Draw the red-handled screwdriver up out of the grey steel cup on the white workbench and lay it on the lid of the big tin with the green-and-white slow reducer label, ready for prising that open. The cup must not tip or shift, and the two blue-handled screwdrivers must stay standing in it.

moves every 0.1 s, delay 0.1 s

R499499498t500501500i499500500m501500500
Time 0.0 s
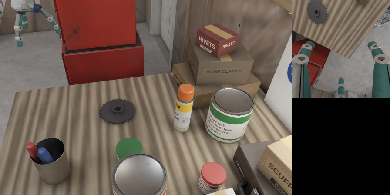C541 R397608464500600500402500478142t500418647i571541647m429541647e405546400

R503502500500501499500t500512500i490494500m510494500
R511507501501503497500
R521516503501505495500t500510499i491495499m509495499
R530524503502506493500t500507499i491495499m509495499
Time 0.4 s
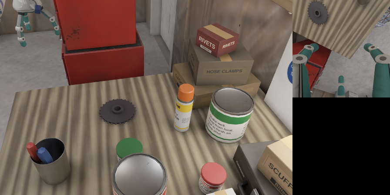C541 R399610465502600500402502480125t500429647i561535647m439535647e405546400

R531527504502507493500t500506500i490495500m510494500
R526524505503506494500t500505500i490494500m510494500
R519519505503505495500t500506500i489494500m511494500
R515516506503504495500t500507500i490494500m510494500
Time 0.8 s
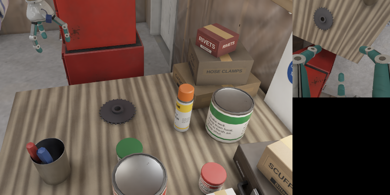C541 R409618467509600501401509487103t500437647i550529647m450529647e406549400

R513516506503503495500t500508500i490494500m510494500
R514517506503504495500t500509500i490494500m510494500
R517520505503505494500t500509500i490494500m510494500
R520522506503506492500t500509500i496497500m504498500
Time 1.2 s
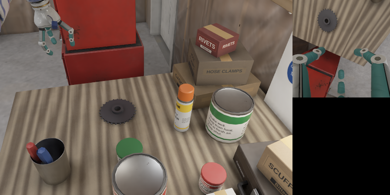C541 R414624469514599504401514492077t500447646i538522647m462522647e406551400

R521523506502506491500t500511500i496497500m504498500
R520522506502506489500t500512500i497498500m503498500
R518520505502505489500t500502500i495497499m505497499
R515517506503504488500t500510498i482490495m518490495
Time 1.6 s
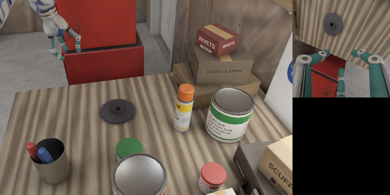C541 R422632472524597504403524499060t500461647i532518647m468519647e404555403

R510511505504503490500t500505499i494497499m506497499
R504505502504501492500t500515497i487493496m513492496
R501501497504501495500t500499501i509505502m491505502
R500502489504501497500
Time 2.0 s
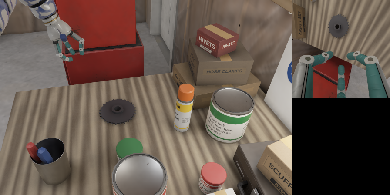C541 R425637474534594505406534503034t500471645i520512644m480511644e400561404

R500503486
R499503485505501498500e481590503
R499502485e486578503
R498501484507501498500e491565503
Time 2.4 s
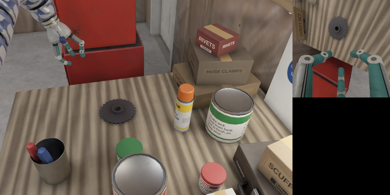C541 R425639473535594505406535503055t500465646i531517646m469518646e400573403

R502497478507504498500e498544500
R504493475508504498500e502522499
R502495475508503497500e504502500
R501503467508503496500e512483499
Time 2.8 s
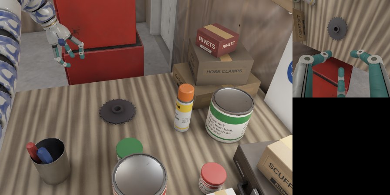C541 R426638469534594505406534507055t500465646i531518646m469518646e400585402

R502506451509506495500e520467494
R503507429510510496500e528453489
R502508405511514496500e537441483
R500508382512519497500e553442474
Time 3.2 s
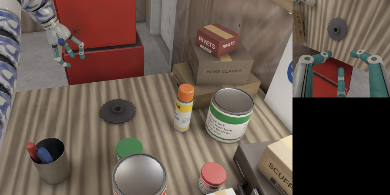C541 R426638470534594504406534507055t500465646i531518646m469518646e400585402

R498510359512524498500e570443464
R495509338513528497500e584447454
R488508325514530495500e591457448
R483507309515533493500e600464440
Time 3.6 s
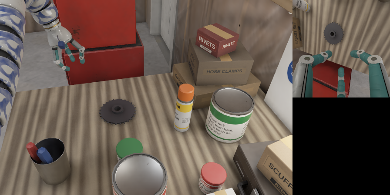C541 R427640463529596498405529513055t500465646i531518646m469518646e404581400

R475504298516535490500e604473435
R469503279515539488500e614478427
R465500260515543486500e621484419
R455496249514544481500e619493418
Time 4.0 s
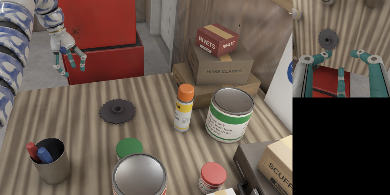C541 R428642456521598492404522519055t500465646i531518646m469518646e411578396

R446496232513548480500e623500416
R441494217512551478500e623507416
R431491213511551474500e613516423
R425490206510553472500e609522428
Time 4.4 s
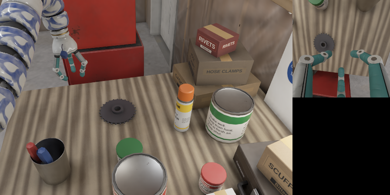C541 R428643451513599489404515524055t500465646i531518646m469518646e416576393

R423489201509553470500e604527432
R418485208509550466500e593530441
Re590531443
Re589531443
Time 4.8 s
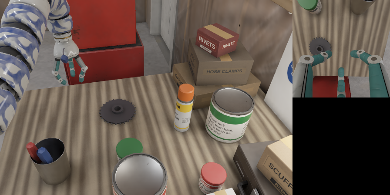C541 R428645446505599486405509529055t500465646i531518646m469518646e420575391

Re589531443
Re589531443
Re589531443
Re589531443
Re589531443
R418484211e589531443
R499499499500500500500
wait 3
R499498498
hold
R499496498
R499491499e502494500
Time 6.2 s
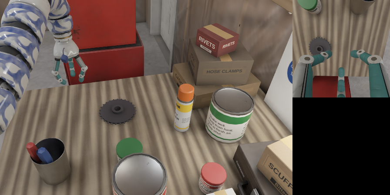C541 R428645446505599486405509529055t500465646i531518646m469518646e420575391

R499484499e501486501
R500477499e502478500
R499471498e501472501
R500469498e502471500
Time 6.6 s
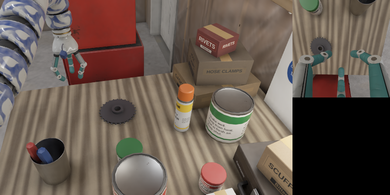C541 R428640446505599486405509529055t500465646i531518646m469518646e420571391

R499471499e501472501
R499471499e501472501
R499472499e501473501
R499469499e501470500
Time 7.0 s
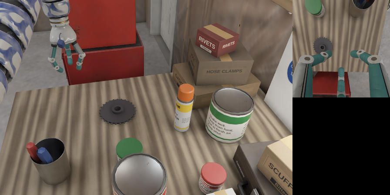C541 R428629446505599486405509529055t500465646i531518646m469518646e420559391

R499470498e501471501
R499470498e501471501
R499469498e501470500
R499471499e501472501
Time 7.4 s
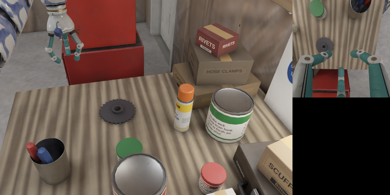C541 R428619446505599486405509529055t500465646i531518646m469518646e420550391

R499470499e501471501
R499470499e501472502
R499476499
R499486498e502488500
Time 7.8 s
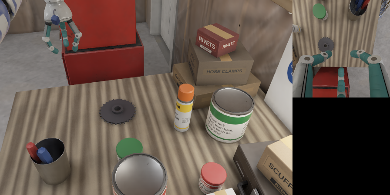C541 R428611447505599486405509529055t500465646i531518646m469518646e420542391

R499484498e501486501
R499483498e501484501
R499482498e501483501
R499485499e501487502
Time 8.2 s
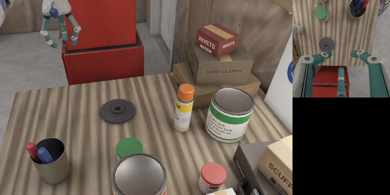C541 R428606446505599486405509529055t500465646i531518646m469518646e420537391

R499489499e501490502
R499485499e501486501
R499481498
R499482498
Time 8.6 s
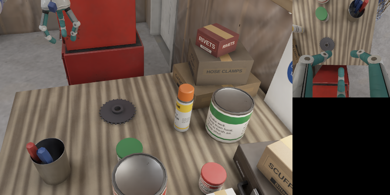C541 R428602447505599486405509529055t500465646i531518646m469518646e420533391

hold
hold
Re501499502
R498496499e501498501
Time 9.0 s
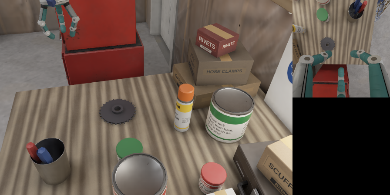C541 R428598446505599486405509529055t500465646i531518646m469518646e420529391

R498495498e501497500
hold
hold
hold
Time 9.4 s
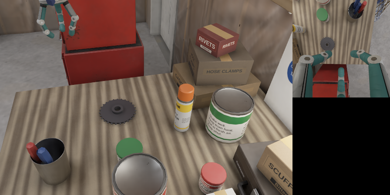C541 R428598446505599486405509529055t500465646i531518646m469518646e420528391

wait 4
R499499499
R500500499500501500500
R500502499500502500500
R500503499500503499500
